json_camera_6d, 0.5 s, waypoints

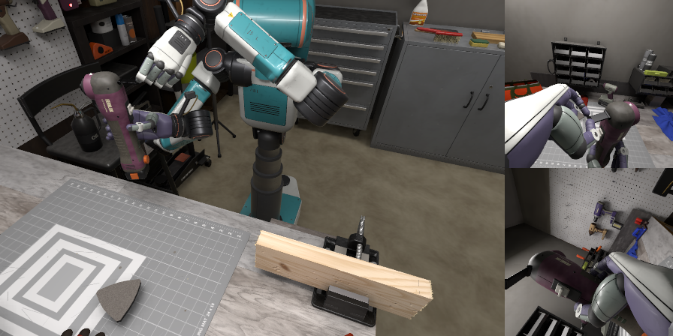R -303 -99 676, -29 31 -91, -95 -22 23, 44, tips 16 18 122, 20 79 123, 3 73 123, -13 73 119, -28 93 103. L -236 -182 620, -70 57 43, -1 -61 79, 0, tips 19 -38 104, 19 -61 106, 7 -32 69, -8 -29 64, -17 -31 56. Camera 634, 1 -76 -64
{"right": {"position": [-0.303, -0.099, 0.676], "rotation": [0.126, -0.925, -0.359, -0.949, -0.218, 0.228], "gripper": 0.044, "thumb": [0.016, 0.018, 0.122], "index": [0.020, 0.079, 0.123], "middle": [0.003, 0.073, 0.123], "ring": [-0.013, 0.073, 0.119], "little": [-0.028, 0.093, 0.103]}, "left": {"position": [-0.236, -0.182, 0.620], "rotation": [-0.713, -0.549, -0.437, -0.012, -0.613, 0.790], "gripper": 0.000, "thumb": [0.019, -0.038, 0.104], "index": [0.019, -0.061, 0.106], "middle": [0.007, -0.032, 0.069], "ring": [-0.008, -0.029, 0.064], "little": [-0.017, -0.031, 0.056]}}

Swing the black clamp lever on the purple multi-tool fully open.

{"right": {"position": [-0.302, -0.100, 0.673], "rotation": [0.125, -0.925, -0.359, -0.950, -0.216, 0.226], "gripper": 0.029, "thumb": [0.021, 0.051, 0.110], "index": [0.021, 0.064, 0.122], "middle": [0.004, 0.058, 0.118], "ring": [-0.013, 0.073, 0.119], "little": [-0.028, 0.093, 0.103]}, "left": {"position": [-0.242, -0.194, 0.611], "rotation": [-0.746, -0.521, -0.415, -0.010, -0.614, 0.790], "gripper": 0.000, "thumb": [0.021, -0.058, 0.089], "index": [0.023, -0.042, 0.091], "middle": [0.007, -0.032, 0.069], "ring": [-0.009, -0.029, 0.062], "little": [-0.016, -0.031, 0.058]}}
